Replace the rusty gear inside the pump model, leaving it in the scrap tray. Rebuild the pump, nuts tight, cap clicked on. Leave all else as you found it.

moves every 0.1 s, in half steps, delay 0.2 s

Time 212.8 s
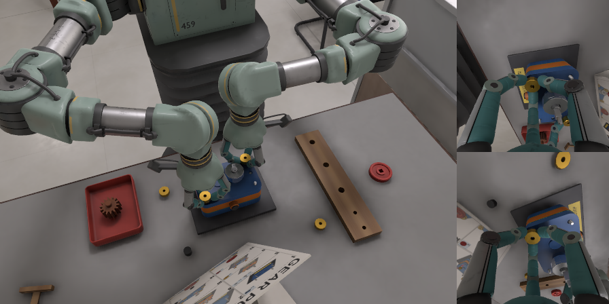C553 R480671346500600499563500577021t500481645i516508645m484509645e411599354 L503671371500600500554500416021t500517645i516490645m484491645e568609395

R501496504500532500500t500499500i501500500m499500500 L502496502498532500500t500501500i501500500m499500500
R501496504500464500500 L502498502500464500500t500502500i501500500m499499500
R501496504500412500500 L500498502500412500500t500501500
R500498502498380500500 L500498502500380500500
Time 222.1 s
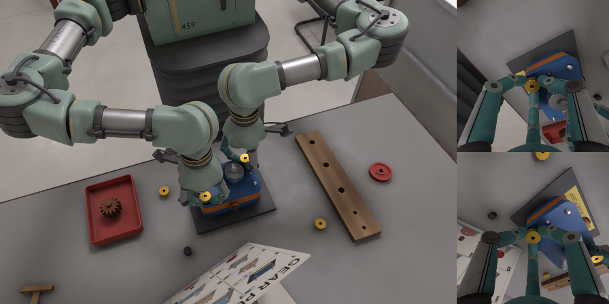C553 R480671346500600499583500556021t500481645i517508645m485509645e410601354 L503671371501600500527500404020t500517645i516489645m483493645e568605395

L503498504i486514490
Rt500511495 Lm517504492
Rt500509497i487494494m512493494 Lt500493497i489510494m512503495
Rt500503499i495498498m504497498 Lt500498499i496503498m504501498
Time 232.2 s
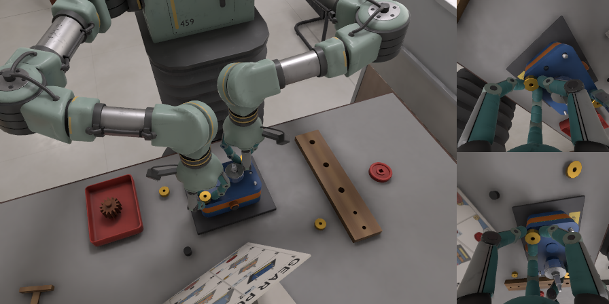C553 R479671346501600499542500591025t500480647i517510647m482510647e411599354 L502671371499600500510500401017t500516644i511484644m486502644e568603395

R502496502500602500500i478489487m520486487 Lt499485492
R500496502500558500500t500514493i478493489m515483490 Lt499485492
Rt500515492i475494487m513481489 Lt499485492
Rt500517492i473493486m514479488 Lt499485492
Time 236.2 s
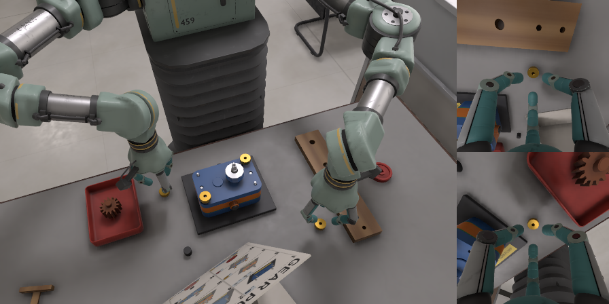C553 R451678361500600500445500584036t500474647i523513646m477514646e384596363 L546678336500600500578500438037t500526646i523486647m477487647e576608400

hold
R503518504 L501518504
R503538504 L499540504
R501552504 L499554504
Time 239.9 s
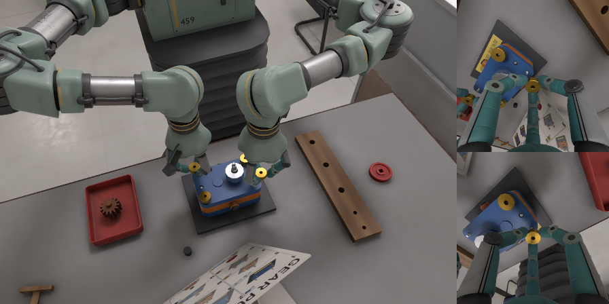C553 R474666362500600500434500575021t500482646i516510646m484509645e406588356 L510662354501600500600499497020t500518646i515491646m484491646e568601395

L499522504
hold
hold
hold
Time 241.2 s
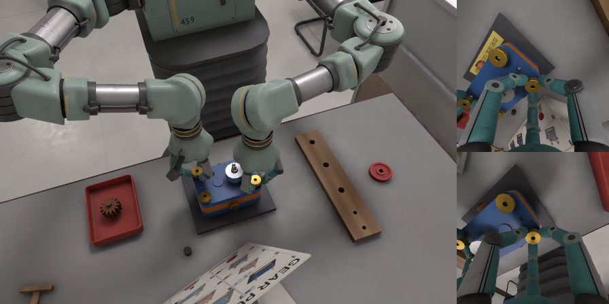C553 R474670362501600500433501575021t500482646i516510646m484509645e407591355 L508671355500600500600500501020t500518646i516492646m485490646e566609395

R500496502500590500500t500511494i490492494m511493494 L500498502498590500500
R500496502500620500500t500511495 L500498502498620500500
R500498502500620500500i489492494 L500498502500620500500
R500496502500584500500t500512494i487491493m512491493 L500498502500584500500
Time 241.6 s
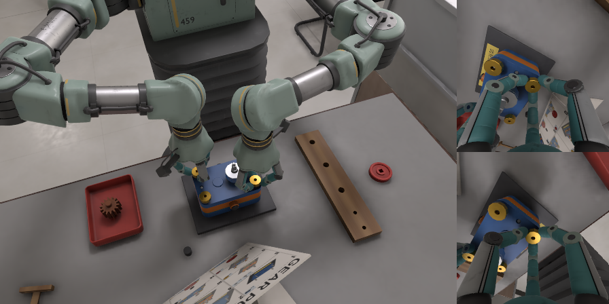C553 R474670362501600499464501593021t500482646i517510646m484510645e406594355 L508671355500600499594500465020t500518646i515491646m484491646e566607394

Rt500514493i485490491m514490492 L500498502500540500500
Ri484490491
hold
R500496502500500500500
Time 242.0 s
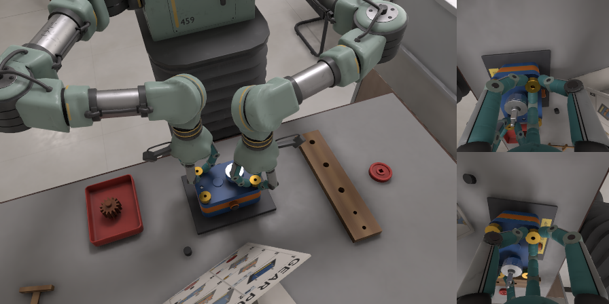C553 R474670362501600499510501600020t500483646i517509646m485510645e406598355 L508671355500600500568500426020t500518646i515491646m484491646e566603394

Rt500511495i488492494m511492494 Lt500490495i487508493m514506493
Rt500504498i496497498m504497498 Lt500497499i495503498m505502498
R501496504500494500500t500499500i501500500m499500500 L500498502500492500500t500501500i501500500m499500500
R501498504500456502500t500498500i502501500m498501500 L500498502500454500500t500502500i502499500m498499500
R500498502500410502500t500498500i502501500m498501500 L500496502500410500500t500502500e498530500
R500498502498380500500 L501496504500380500500
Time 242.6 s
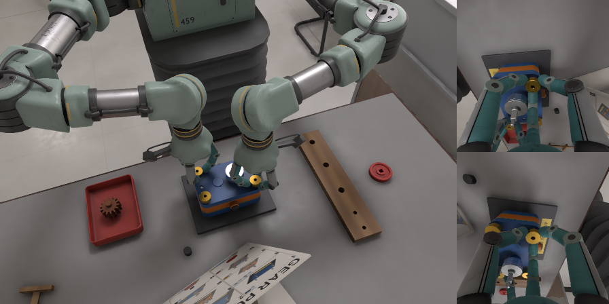C553 R475670362501600499509500600022t500481646i517510646m484510646e406598355 L508671355500600500568500427022t500519646i516491646m483490646e566603394

R500496502498378500500i498498501m501499501 L501498504500378500500t500498501i500499501m502501501
R501498504500416500500t500503499i496498499m503498499 L501498504500416500500t500496499i494503498m505503498
R500496502500468500500t500509496i489494495m510494495 L500498502500468500500t500490496i487507494m512507494
R500498502500538500500t500514494i484491491m516490491 L500498502500536500500t500486493i482510490m517510490
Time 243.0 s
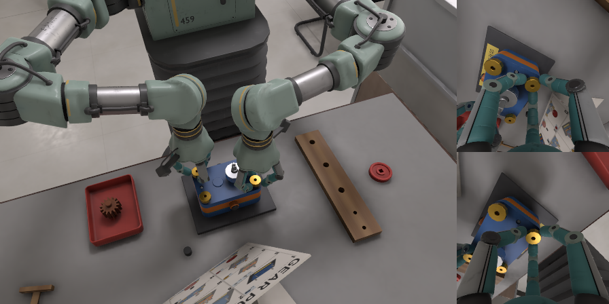C553 R474670362500600499448501585026t500480646i519511646m482511646e407593355 L508670355500600500599500483026t500521646i518490646m482490646e566608394

R500498502500590500500t500513494i484490490m516490491 L500496502498590500500t500492496i489506494m511507494
R500496502500620500500t500508497i490493495m510493495e496526499 L501496504498620500500m510505495
R500496502500622500500t500506497i492495496m507495496 L501496504498622500500t500495497i492505496m508503496
R500496502500584500500t500502499i497499499m502498499 L500496502500584500500t500498499i497502499m503501499
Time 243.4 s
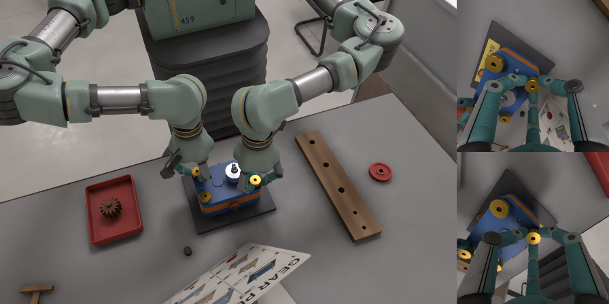C553 R474671362500600499455500589020t500482645i516510645m485510645e407594355 L508671355500600500597500475020t500518645i516490645m484492645e566608394

R500496502500532500500t500499500i500501500m499500500 L500496502500532500500t500501500i501500500m500499500
R500496502500464500500t500499500i501501500m498501500 L500496502500464500500t500502500i502499500m499499500
R501496504500412500500t500499500 L501496504500410500500t500501500
R501498504498380500500 L503498504500380500500
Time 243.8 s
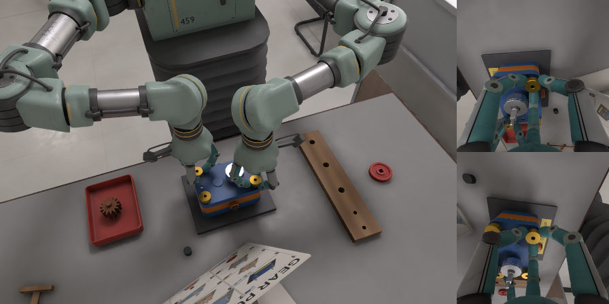C553 R474670362500600500509500600023t500481646i517510646m484510646e406597355 L508671355499600500569500427023t500519646i516489646m483492646e566604394

R501498504498378500500t500498501i502500501m501499501 L501498504500378500500t500498501i502500501m502500501
R500498502500416500500t500502499i497498499m502498499 L500498502500416500500t500499500i497502499m503501499
R500496502500468500500t500508497i490494495m509494496 L500498502500468500500t500493497i490507495m511505495
R500498502500536500500t500514494i482490491m516490491 L500498502500536500500t500488494i483510491m517510491
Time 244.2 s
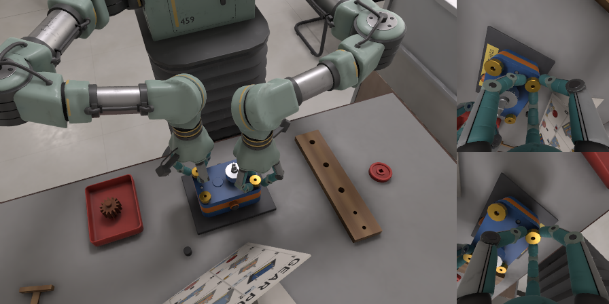C553 R474670362500600499448501585026t500480646i518511646m482511646e407593355 L508670355500600499599500483025t500520646i518489646m482490646e567608395

R500496502500588500500t500509496i489493494m511493494 L501498504500590500500t500492497i489506495m511506495
R500496502500620500500t500508497e498526498 L501496504500620500500
R500496502500622500500t500506497i492495496m508495496 L503496504500622500500t500495498i493505497m508503497
R500496502500584500500t500502499i497498499m503498499 L502496502500584500500t500498499i498502499m503501499
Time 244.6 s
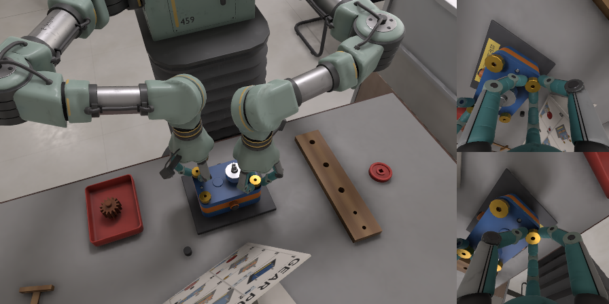C553 R474670362500600500455501589021t500482645i516510645m484510645e407594355 L508671355500600500597500475020t500518645i516490645m484492645e566607394

R500496502500532500500t500499500i500501500m499500500 L500496502498532500500t500501500i501500500m500500499
R500496502500464500500t500499500i501501500m499501500 L501496504500464500500
R500498502500412500500 L501498504500412500500m500500499
R501498504498380500500 L502498502500380500500
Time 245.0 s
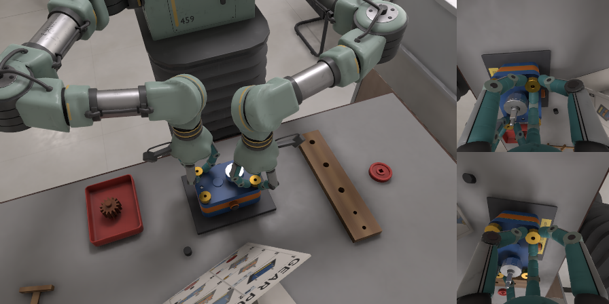C553 R474670362500600500509500600023t500481645i517510646m483510646e406597355 L508670355500600500569500428023t500519646i516489646m482492646e566603394

R501498504498378500500t500501501i502500501m502499501 L500498502500378500500m500499500
R501496504500416500500t500503499i495496498m504497498 L500498502500416500500t500495498i493504497m507502498e496532501
R500496502500468500500t500509496i488492494m511493494 L500498502500468500500t500490496i487507494m513507494
R500498502500536500500t500513493i482489490m517490490 L500498502500536500500t500489496i485508493m515508493
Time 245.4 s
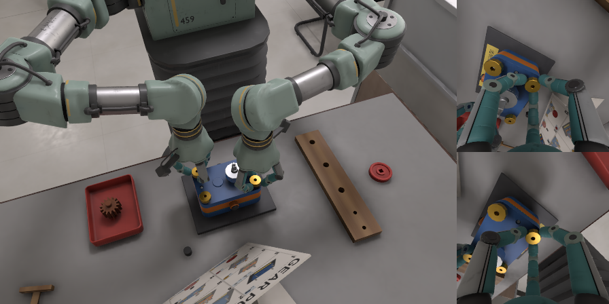C553 R474670362500600499448501585025t500480646i518511646m482511646e407593355 L508670355500600500599500483025t500520646i518490646m482490645e566607394

R500498502500588500500t500508497i490494495m511494495 L501496504500588500500t500490496
R500496502500620500500t500507497m510494495e496526499 L501496504498620500500i486508493m514508493
R500496502500622500500t500505498i493496497m507495497 L500498502498622500500t500493497i490507495m511506495
R500496502500584500500t500502499i497499499m503498499 L500498502500584500500t500497499i497502499m504502499
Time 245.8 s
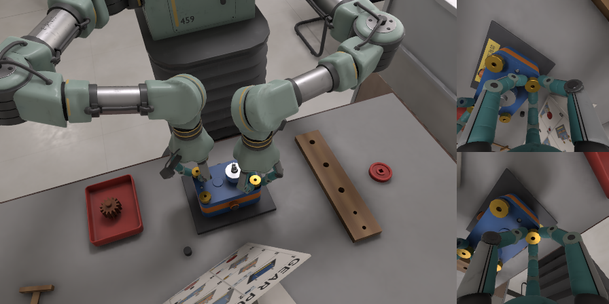C553 R474671362500600499454501589020t500482645i516509645m484510645e407594355 L508671355500600500597500475021t500518645i516490645m483491645e566608394

R500496502500534500500t500499500i501500500m499500500 L500496502500532500500t500501500i501500500m500499500
R500498502500464500500i501501500m499501500 L500498502500464500500t500502500i502499500m499499500
R500498502500412500500 L501498504500412500500
R500498502500380500500 L501498504500380500500
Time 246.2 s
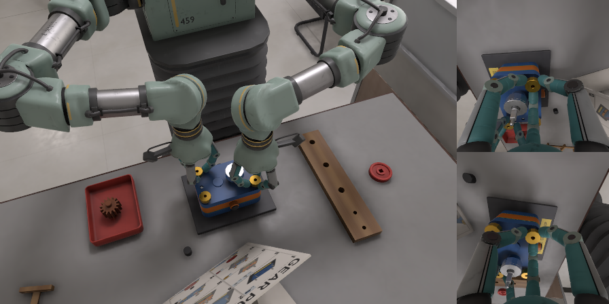C553 R474670362500600500509500600023t500481646i517510646m483510646e406597355 L508670355500600500569500428023t500519646i516490646m482491646e566603394

R500496502498378500500t500498501i502500501m502499501 L501498504500378500500t500502501i498501501m502500501
R501496504498416500500t500503499i495496498m505497498 L500498502500416500500t500498499i497502499m503501499
R501496504500468500500t500509496i488493494m512493494 L502498502500468500500t500492497i490506495m510505495
R500498502500536500500t500514493i482490490m518490489 L502498502500536500500t500486494i484509491m516510491
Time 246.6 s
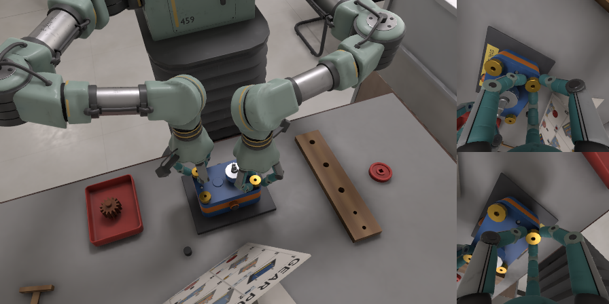C553 R474670362500600500448501585025t500480646i518511646m482511646e407593355 L508670355500600500599500483025t500521646i518489646m482490646e566608394

R500498502500588500500t500508496i489494494m511494494e498520498 L502498502500588500500t500490496i487508493m513509493
R500496502500620500500t500507497 L500496502498620500500
R500496502500622500500t500505498i492496496m508496496 L500496502498622500500t500493497i491507495m510506495
R500496502500584500500t500502499i497499499m503499499 L500496502498586500500t500498499i497502499m504502499
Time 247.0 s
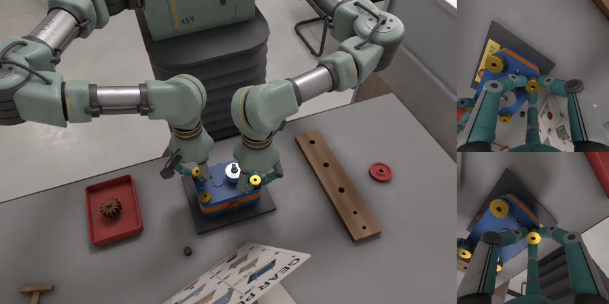C553 R475671362500600499454501589020t500482645i516509645m484509645e407594355 L508671355500600500597500475020t500518645i515490645m484490645e566607394

R500496502500532500500t500499500i500501500m499500500 L500496502500532500500t500501500i501500500m500499500
R500496502500464500500i500501500m499500500 L500496502500464500500t500501500i501499500m499499500
R500498502500412500500 L500496502500410500500
R501498504500380500500 L500498502500380500500
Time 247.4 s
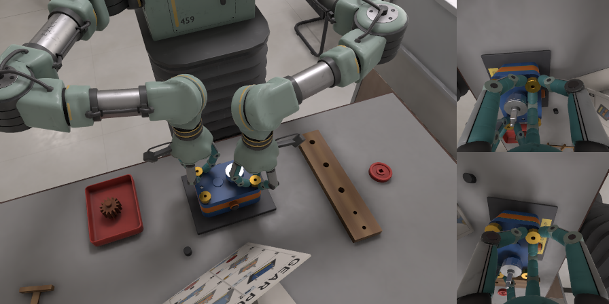C553 R475670362500600499509501600023t500481645i517510645m483510646e406598355 L508671355500600499569500427022t500519645i516489646m483490646e566603394

R501498504498378500500t500501502i502500501m499502501e508468501 L501498504500378500500t500501501i500502500m500502500
R501496504498416500500t500501500i498497499m503499499 L501498504500416500500t500495498i493506497m507505497
R500496502500468500500t500507497i490494495m510495495 L500498502500468500500t500489496i485509493m514509493
R500498502500536500500t500512494i483490491m517490491 L500498502500536500500t500489495
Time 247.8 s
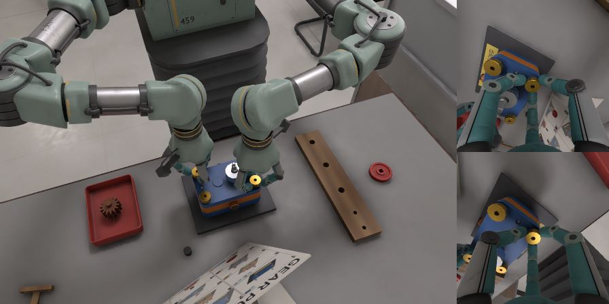C553 R475671362500600500448501585025t500480646i518511646m482510646e407593355 L508670355500600499599500483025t500520646i518489646m483489645e566607394

R500498502500590500500t500510495i486492493m514492493 L500496502500590500500t500493497i489506495m510507495
R500496502500620500500 L502496502500620500500
R500496502500622500500t500507497i490495495m510495495 L502496502500622500500t500495497i493505496m508505496
R500496502500584500500t500502499i496498499m503498499 L502496502498584500500t500498499i497502499m503502499
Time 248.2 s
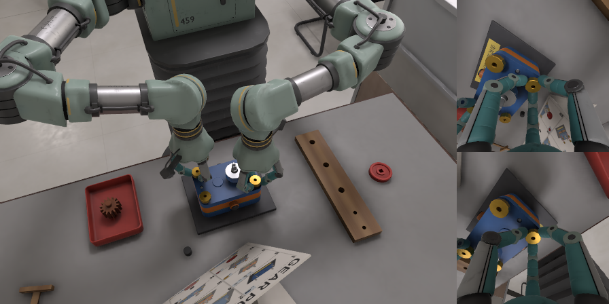C553 R475671362500600499454501589020t500482645i516509645m484508645e407593355 L508671355500600500597500475021t500518645i516490645m484491645e566607394

R500496502500532500500t500499500i500501500m499500500 L500498502498532500500t500501500i501500500m500499500
R498496502500464500500t500499500i501501500m499501500 L500496502500464500500t500501500i501500500m499499500
R500498502500412500500e508470501 L500498502500412500500t500501500
R500498502500380500500 L500498502500380500500
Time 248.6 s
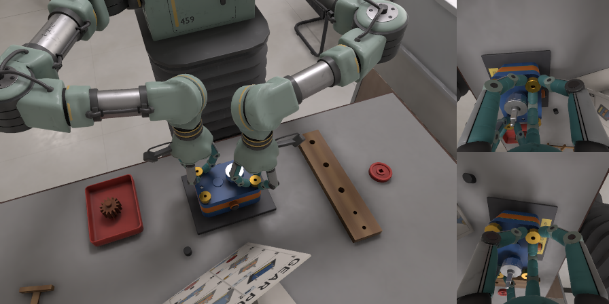C553 R475670362500600499509501600022t500481645i517509646m484509646e406598355 L508671355500600499569500428023t500519645i516490646m483490646e566603394

R500496502498378500500t500502501i502501501m499502501 L501500504500378500500t500499501i502499501m498500501
R501496504498416500500t500503499i495497498m505498498 L500498502500416500500t500497499i495503498m504503498
R501498504500468500500t500508496i488493494m512493494 L500498502500468500500t500492497i487507494m512507495
R501498504502536500500t500513493i482490490m518490490 L500496502500536500500t500488494i481511490m518510490
